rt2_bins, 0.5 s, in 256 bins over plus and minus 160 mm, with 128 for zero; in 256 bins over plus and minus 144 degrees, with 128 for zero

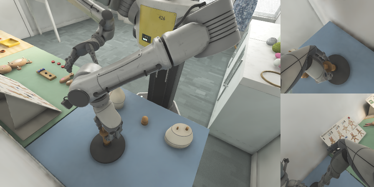R 541 -79 252, 60 67 -43, 72 -69 -7, 104, tips 9 -10 133, 25 112 135, 7 113 135, -11 113 131. L 645 153 109, 2 -33 -94, 6 -94 33, 27, tips 15 -29 134, 26 -71 135, 5 -72 135, -11 -67 131. Base. Camera 811 430 602, -59 -43 -68, -62 78 5

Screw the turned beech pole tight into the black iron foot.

0 128 128 128 128 128 128 0 128 128 128 128 128 128 128 128 128 128 128 128 125 129 128 128 128 73 226 128 127 127 128 127 129 128 128 128 128 128 128 128 128 128
